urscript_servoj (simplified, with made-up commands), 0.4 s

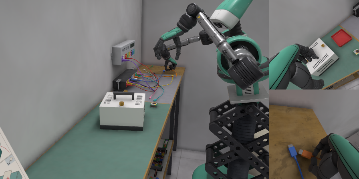R joints 112 64 -123 68 -107 92 -36, 488 -604 13, 12 -11 -99, -71 -71 -1, 0, tips 18 37 106, 19 53 108, 7 44 66, -10 40 59, -21 40 54. L joints -28 85 85 131 95 -97 36, 373 332 308, 0 0 -100, -100 0 0, 61, tips 15 -9 125, 21 -85 126, 4 -85 125, -12 -86 122, -27 -87 110. Torso joints 187. Base. Camera 210 1541 538, 24 -92 -30, -97 -26 1
right: servoj([1.9505, 1.1161, -2.1535, 1.1919, -1.8632, 1.6072, -0.6299])
right: rq_move(255)
right: set_thumb([0.018, 0.037, 0.106])
right: set_index([0.019, 0.053, 0.108])
right: set_middle([0.007, 0.044, 0.066])
right: set_ring([-0.010, 0.040, 0.059])
right: set_little([-0.021, 0.040, 0.054])
left: servoj([-0.4954, 1.4818, 1.4828, 2.2846, 1.6504, -1.6926, 0.6299])
left: rq_move(94)
left: set_thumb([0.015, -0.009, 0.125])
left: set_index([0.021, -0.085, 0.126])
left: set_middle([0.004, -0.085, 0.125])
left: set_ring([-0.012, -0.086, 0.122])
left: set_little([-0.027, -0.087, 0.110])
set_torso([0.187])
set_base([0.000, 0.000, 0.0000])

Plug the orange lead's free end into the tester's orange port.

right: servoj([1.9572, 1.1199, -2.1516, 1.1935, -1.8665, 1.6144, -0.6346])
right: set_thumb([0.018, 0.040, 0.105])
right: set_index([0.019, 0.050, 0.106])
right: set_middle([0.007, 0.044, 0.067])
right: set_ring([-0.010, 0.041, 0.059])
right: set_little([-0.021, 0.041, 0.053])
left: set_index([0.021, -0.084, 0.126])
left: set_middle([0.004, -0.084, 0.125])
left: set_little([-0.027, -0.087, 0.109])
set_base([0.000, 0.000, -0.0005])
